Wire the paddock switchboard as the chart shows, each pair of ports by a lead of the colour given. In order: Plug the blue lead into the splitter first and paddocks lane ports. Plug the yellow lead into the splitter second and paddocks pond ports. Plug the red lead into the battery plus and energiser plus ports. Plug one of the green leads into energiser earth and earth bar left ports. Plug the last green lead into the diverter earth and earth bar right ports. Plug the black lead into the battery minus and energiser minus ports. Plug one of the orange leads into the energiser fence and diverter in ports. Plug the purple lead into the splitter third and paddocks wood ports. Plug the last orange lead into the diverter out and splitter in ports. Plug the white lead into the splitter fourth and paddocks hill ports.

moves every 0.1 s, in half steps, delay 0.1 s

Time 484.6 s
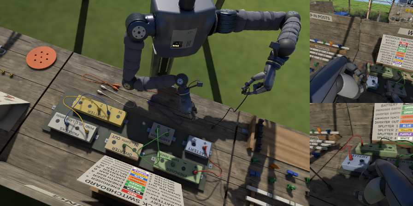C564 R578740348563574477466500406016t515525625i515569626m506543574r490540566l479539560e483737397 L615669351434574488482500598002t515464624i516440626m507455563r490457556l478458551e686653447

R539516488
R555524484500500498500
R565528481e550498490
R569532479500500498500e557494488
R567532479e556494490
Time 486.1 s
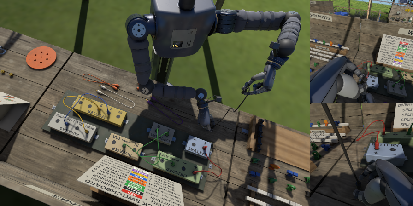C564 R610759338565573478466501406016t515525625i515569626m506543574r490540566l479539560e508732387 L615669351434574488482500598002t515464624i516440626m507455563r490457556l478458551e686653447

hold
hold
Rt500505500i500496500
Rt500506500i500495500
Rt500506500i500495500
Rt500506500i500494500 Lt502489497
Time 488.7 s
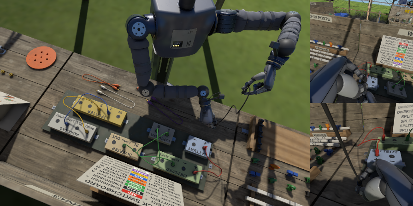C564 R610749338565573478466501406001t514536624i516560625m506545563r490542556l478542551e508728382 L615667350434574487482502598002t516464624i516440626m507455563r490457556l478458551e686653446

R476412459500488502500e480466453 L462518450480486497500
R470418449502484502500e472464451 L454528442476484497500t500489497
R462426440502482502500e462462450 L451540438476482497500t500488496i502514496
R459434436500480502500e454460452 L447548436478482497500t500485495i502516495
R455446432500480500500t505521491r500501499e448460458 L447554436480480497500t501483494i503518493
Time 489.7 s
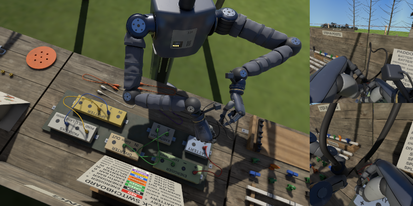C564 R589715308566575500498501400001t516536624i516560625m506545562r490543556l478542551e487709360 L591689319449566445454532583001t514464624i515441626m507455563r490457556l478458551e675659404

R433508427500476500500 L459580466506476508500t502487496i502514495e441550429
R429514425498476500500 L463584474509478512500t502489497i502512496e440556443
R433530433498476500500 L469586483513478517500i501512496e448556458
R437542437500478500500t502521492 L476590491517478519500e453558470
R444558448500480500500 L484594499519480521500e465558484
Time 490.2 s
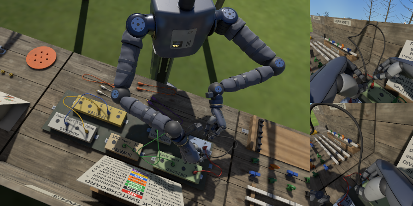C564 R571718288564575514520501402001t517536624i516560625m506545562r490543556l478542551e475700356 L580711310454565439435522572002t515465624i516440626m507455563r490457556l478458551e659673387

R452568456498482500500 L488596503517484519500e474566499
R463576470498486500500 L494592508515488517500e481582517
R477574481500492500500 L498584508511492512500e487584527
R488564493500496500500 L500568506506496506500
R494548498 L500550504
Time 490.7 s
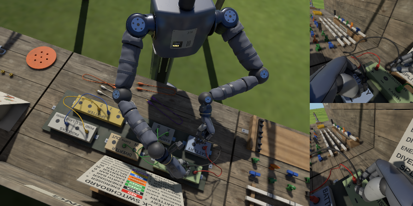C564 R559736278562575524534501406001t516536624i516559625m506545562r490543556l478542551e478702357 L577736310452566443423500564002t515465625i516440626m507455563r490457556l478458551e652692388

R498524500 L500526502
hold
R500500500
hold
hold
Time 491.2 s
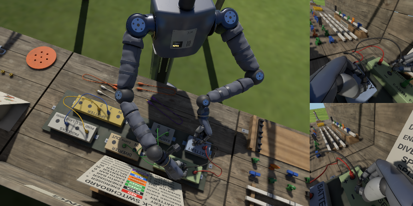C564 R559743277562575524535501406001t516536624i516559625m506545562r490543556l478542551e480704357 L577743311451566443423499564002t515465625i516440626m507455563r490457556l478458551e651697390

R502504502492500498500 L502502500506500498500
R500508504488500493500 L502504500510500496500
R498510502490500494500 L500506498508500496500
R498510500 L498510500
R502510500 L500512500
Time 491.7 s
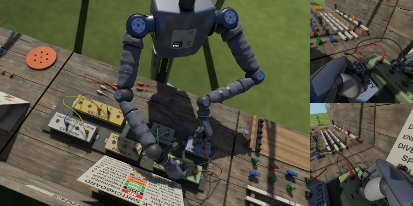C564 R559744277564574519535494406001t516536624i516559625m506545562r490543556l478542551e479707359 L578744311453570446423497564002t515465625i516440626m507455563r490457556l478458551e651696389

R502512500 L500512500
R500510502 L500512502
R500510502 L500512502
R500514502 L500514500t502486495
R500516500 L500516500t501484494i502514495
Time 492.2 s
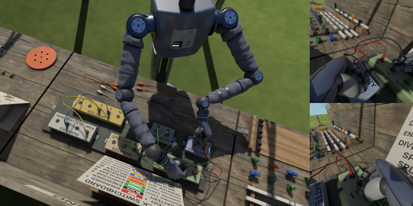C564 R559746277564574519535493406001t516536624i516559625m506545562r490543556l478542551e480708360 L577747311453570446423497564002t516465625i516440626m507455563r490457556l478458551e650697389

R500516500 Lt501482493i503517494
Rt500521492i504477490 Lt501481493i503520493
R500512502502500502500 Lt501479492i504522492
Lt501477490i504524490
hold
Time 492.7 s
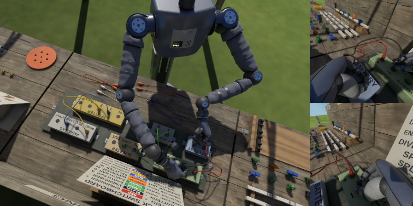C564 R559747277565574518534493406001t517536624i516559625m506545562r490543556l478542551e480708360 L578748311453570446423497564001t516464624i516440626m507455563r490457556l478458551e650698389

hold
L500504498t502478491
hold
hold
R498514502 L500506498
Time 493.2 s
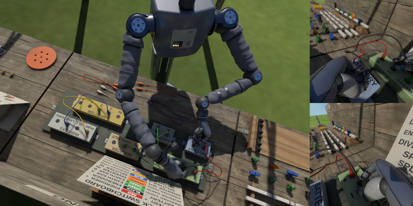C564 R559747277565574518534493406001t517536624i516559625m506545562r490543556l478542551e480708360 L577748311453570446423497564001t516463624i519440626m507455563r490457556l478458551e650698389

R498520502504500502500t501531486i506468484m500500501 L500510498502500502500t505468484i503534482
R498524502508500504500t502535482i507464479 L500516500504500504500t505464481i504538478e500500500
R500524502508500504500t503535482 L500524500506500506500t506464481
R498530504508500504500t503535482 L498528502508500506500
R498534504508500504500m500500499 L496532504508500504500t506464480
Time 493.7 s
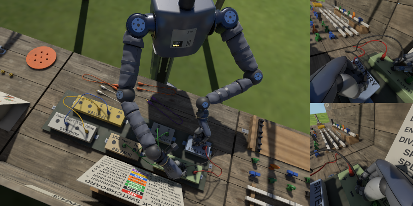C564 R559748278564574520534496406000t516537624i517559625m506545563r490543556l478542551e481708360 L577749311451569447423494564000t516463624i517440626m507455563r490457556l478458551e650698389

R498538502508498504500 L496534502508500502500
R498540504508498504500t504535481 Lt504464481i507539478
R498540504
L496516502500502496500
R498536504 L498506500496502490500
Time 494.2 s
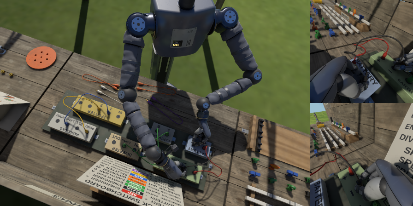C564 R559749278564574522534499406000t517538623i517560625m506545562r490543556l478542551e483707359 L577750311450569447423492563000t516463624i517440626m507455563r490457556l478458551e650699390

R500518504496500502500 L498506500
R500506504490500500500
R500504502492498500500
hold
R500506502500500500500
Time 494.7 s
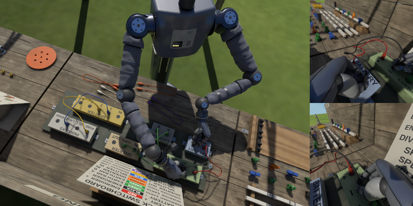C564 R559750278564574519535494406000t517538623i517560625m506545562r490543556l478542551e481709360 L577750311452570446423497564000t516463624i516440626m507455563r490457556l478458551e649699390

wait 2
Ri507463480 Lt503471487i505530485
Rt502525489i504473487m500500502r500499502l500499501 Lt501490497i501511497
Rt500504497i501492496m500499504r500499504l501498505 Lt500501500i500499500
Rt499489501i499506500m500499510r500498508l501498505 Lt500502500i500498500
Rt499487501i499508500m500499506r500499505 Lt500503500i500497500
Rt498486501i498509500 Lt500504500i500497500
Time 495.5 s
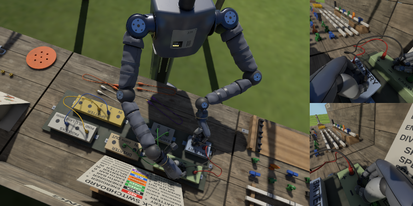C564 R559750278564574519535494406005t516533623i516563625m507543569r490541561l479540555e481709361 L577750311452570447423496564004t516466624i516438626m507455563r490457556l478458551e649699390

Rt499490501i499505500m500500502r500500502l500500502 Lt500510500i499492499m500501505r500501502l500502504
Rt499493500i500501500 Lt500508500i499494499m500501504r500502506l500501503
Rm500500502r500500502 Lm500501508r500501504l501502506
Rt500498500m500500502r500500502l500500501 Li499500500m500500506l501500503
Rt500500501i500499500m500500502l500500501 L502496502i500501500m500500506r500500502l500500503
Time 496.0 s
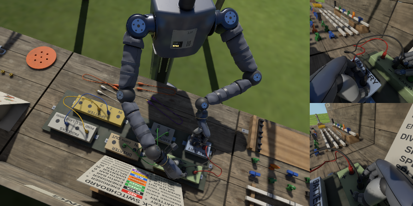C564 R559751278564574519535494406021t515521624i515569625m507543572r490540564l478540558e481709361 L577751311452570447423496564016t515475624i515431625m507457569r490459561l478460556e649699390

R498498500t500501500 L511482512m500500502l500500502
R496494500498500500500t500502500 L521470523m500500502r500500502e528480511
R486478501490498506500t500503500l501499501 L519472519r500500502e524478507
R476462503479496513500 L512480510r500500502l501500501
R474460505475494517500t500502500 L504486504r500500502
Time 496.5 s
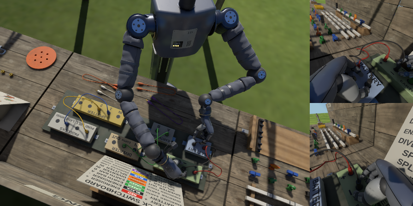C564 R557748278561577516536491407018t515523625i515569625m507543574r490540566l478539559e479708361 L581745315452570447423496564016t515475624i515431625m507457574r490459564l478460558e654696391

R480466507473490519500 L500488502
R486472509473488519500t500501500 L502492500r500501501l500501501
R486472509473490519500 L504494500r500501501
R485474513473492519500 L504494500
R483474515471492519500 L502492500
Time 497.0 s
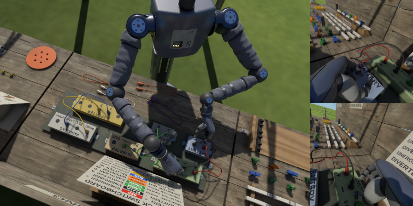C564 R551739279546589499547475415016t515525625i515569625m507543574r490540566l479539560e468706362 L582743315452570447423496564016t515475624i515431625m507457574r490460566l478461560e655694392

R483478517471492519500 L500492502
R483478517471492517500 L500492502
R481480517471494517500e463494514 L502494500
R479480519469494517500 L504494500
R479480523469494515500 L502492500
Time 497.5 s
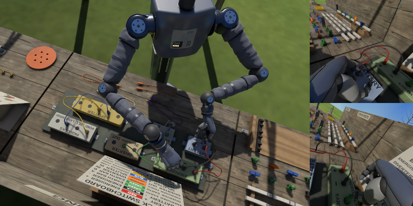C564 R546733283531592476557462427016t515525625i515569625m507543574r490540566l479539560e459704365 L582741315452570447423496564016t515475624i515431625m507457574r490460566l478461560e656694392

R479480525469496513500 L502492500
R477482527467496513500 L500492500
R475482527468496511500 L502494500
R475482531468496511500 L502494500
R473482533468496509500 L502492500
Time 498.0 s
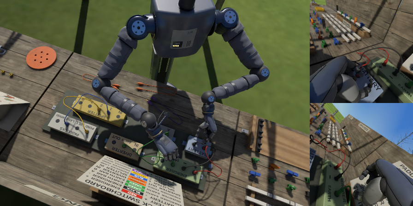C564 R539728289522584450565450443016t515525625i515569625m507543574r490540566l479539560e450707373 L583739315452570447423496564016t515475624i515431625m507457574r490460566l478461560e656693392

R471486533468496509500 L500492500
R473488533470496507500 L500494500
R477490529476498505500 L500494500
R483494521484498503500
R492496510492498502500
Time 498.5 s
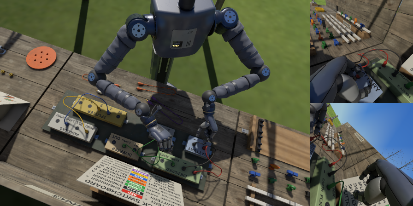C564 R532723297518569430570441460016t515525625i515569625m507543574r490540566l479539560e442711386 L583737315452570447423496564016t515475624i515431625m507457574r490460566l478461560e657692392

R498498502 L502500500
hold
hold
hold
R500490500e502490502 L498490502e498484496
R500474500e502474502 L500474500e498468496
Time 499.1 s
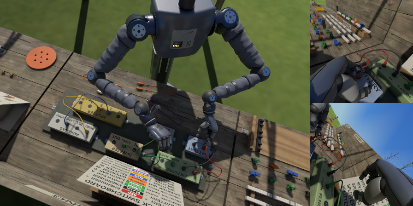C564 R531723297519568429571440462016t515525625i515569625m507543574r490540566l479539560e441712388 L583737315452570447423496564016t515475624i515431625m507457574r490460566l478461560e657692392

R500458500e500460500 L500458500e500458498
R500450502e498454498 L500450500e500456498
R500448502e498452496 L500448500e500456498
R500456500e498456498 L500454500e500458500
R500468500e502464504 L500468500e498462500
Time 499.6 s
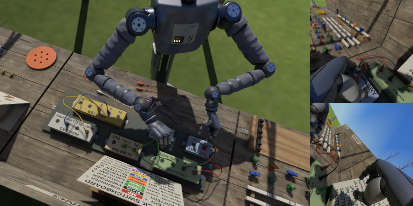C564 R531712297519568429571440462016t515525625i515569625m507543574r490540566l479539560e441702388 L583726315452570447423496564016t515475624i515431625m507457574r490460566l478461560e657681392

Re504478506 L500486500e498476500
R500498500 L500498502
hold
hold
hold
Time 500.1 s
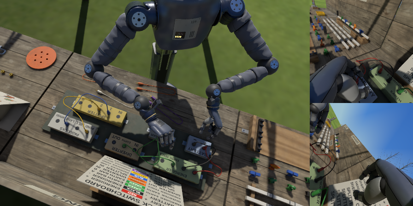C564 R531708297519568429571441462016t515525625i515569625m507543574r490540566l479539560e441697388 L583722315452570447423496564016t515475624i515431625m507457574r490460566l478461560e657676392

R489494514490500502500 L500496500
R477492529480498501500 L502494500
R462490546474494501500 L502490500
R452488558468492503500 L500488500
R445490570466490503500 L500488500
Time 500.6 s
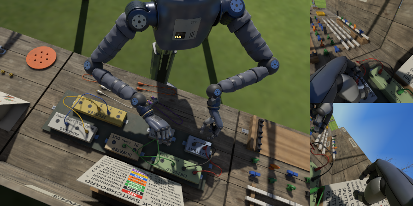C564 R527706302520559422572437471016t515525625i515569625m507543574r490540566l479539560e438699397 L583721315452570447423496564016t515475624i515431625m507457574r490460566l478461560e657675392

R439494575468486501500 L502490500
R437496579472482501500 L504490498
R437500581478478503500 L502490498
R437502577488472503500 L502490500
R439504573496466504500 L502492500
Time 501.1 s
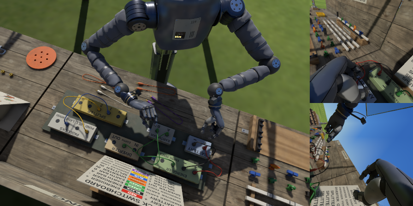C564 R511704323531537412575434499016t515525625i515569625m507543574r490540566l479539560e430698428 L584718314452570447423496564016t515475624i515431625m507457574r490460566l478461560e658674392

R441508572498466508500 L502494498
R443510570500466510500 L500494496
R445512570500466510500e471436529 L502492498
R445514570499466512500e479446525 L502492498
R447518570497468514500e485454525 L502494498
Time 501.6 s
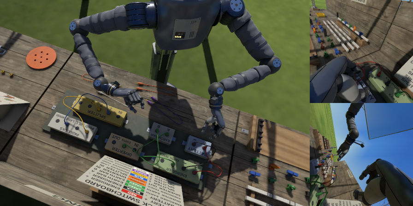C564 R496706343555538425576440525016t515525625i515569625m507543574r490540566l479539560e419679439 L584716314452570447423496564016t515475624i515431625m507457574r490460566l478461560e658673392

R447520568495468516500e499478530 L500494498498500498500
R447524568495468516500e512508539 L500494498
R449528570495470518500e522526543 L500494498
R451530570493470518500e526534541 L502496500
R451532568491470518500e531538535 L502496500
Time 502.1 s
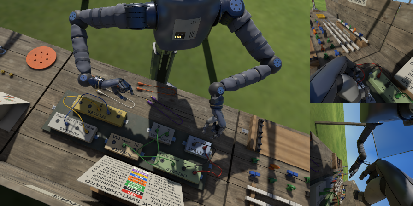C564 R483712363568544442573453549016t515525625i515569625m507543574r490540566l479539560e420676449 L584715313453570446423497564016t515475624i515431625m507457574r490460566l478461560e658673391

R453536566489472520500e533538531 L502498498
R455540566489472520500e521518525 L500496496
R457546564487472519500
R457550564487472519500 L500498498
R457556564485474519500
